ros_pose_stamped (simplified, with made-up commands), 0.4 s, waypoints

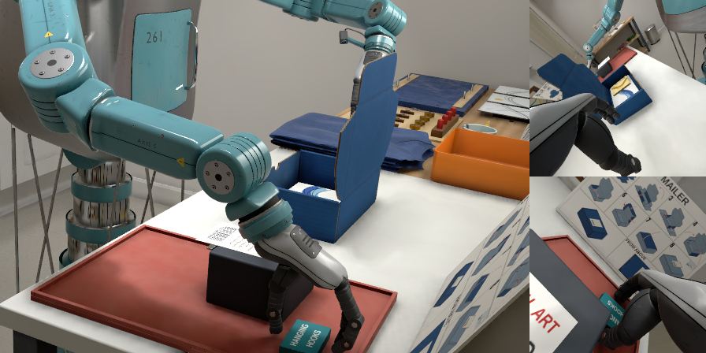R 631 -450 827, 1 0 -100, 100 8 1, 64, tips 15 7 124, 21 86 126, 4 87 125. L 468 240 932, 0 0 -100, -17 98 0, 75, tips 15 -2 124, 21 -91 125, 4 -92 125. Base. Camera 863 -1189 1281, -36 87 -32, 91 41 9
right_pose: {position: {x: 0.6308, y: -0.4496, z: 0.8274}, orientation: {x: 0.677, y: 0.736, z: 0.004, w: 0.002}}
right_gripper: {position: 0.0644}
right_thumb: {thumb_x: 0.0151, thumb_y: 0.0071, thumb_z: 0.1244}
right_index: {index_x: 0.0210, index_y: 0.0862, index_z: 0.1257}
right_middle: {middle_x: 0.0044, middle_y: 0.0869, middle_z: 0.1252}
left_pose: {position: {x: 0.4677, y: 0.2398, z: 0.9319}, orientation: {x: 0.087, y: -0.996, z: 0.001, w: 0.001}}
left_gripper: {position: 0.0749}
left_thumb: {thumb_x: 0.0153, thumb_y: -0.0018, thumb_z: 0.1244}
left_index: {index_x: 0.0209, index_y: -0.0915, index_z: 0.1253}
left_middle: {middle_x: 0.0039, middle_y: -0.0919, middle_z: 0.1255}
base: {forward: 0.0000, left: 0.0000, turn_left: 0.000}

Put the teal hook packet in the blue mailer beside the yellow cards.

right_pose: {position: {x: 0.6308, y: -0.4496, z: 0.8204}, orientation: {x: 0.677, y: 0.736, z: 0.004, w: 0.003}}
right_gripper: {position: 0.0613}
right_thumb: {thumb_x: 0.0151, thumb_y: 0.0098, thumb_z: 0.1244}
right_index: {index_x: 0.0211, index_y: 0.0852, index_z: 0.1257}
right_middle: {middle_x: 0.0044, middle_y: 0.0839, middle_z: 0.1252}
left_pose: {position: {x: 0.4677, y: 0.2399, z: 0.9319}, orientation: {x: 0.087, y: -0.996, z: 0.001, w: 0.001}}
left_gripper: {position: 0.0748}
left_thumb: {thumb_x: 0.0154, thumb_y: -0.0019, thumb_z: 0.1244}
left_index: {index_x: 0.0206, index_y: -0.0919, index_z: 0.1253}
left_middle: {middle_x: 0.0038, middle_y: -0.0917, middle_z: 0.1255}
